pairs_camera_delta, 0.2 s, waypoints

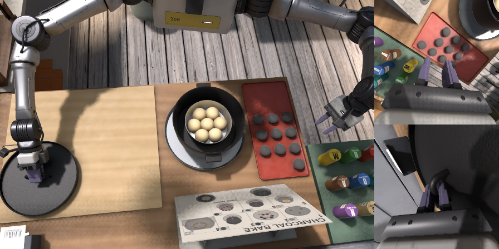R -524 185 996, 4 96 29, -10 -28 95, 13. L 446 3 925, -40 52 75, -52 -81 28, 28. Base. Camera 1075, 6 -37 -93

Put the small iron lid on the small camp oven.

R: position x=+0 y=+0 z=+0 rotation rx=+0.0 ry=-0.1 rz=+0.0 grip=-13 | L: position x=+0 y=+0 z=+0 | base forward=+0 left=+0 turn_left=+0.0
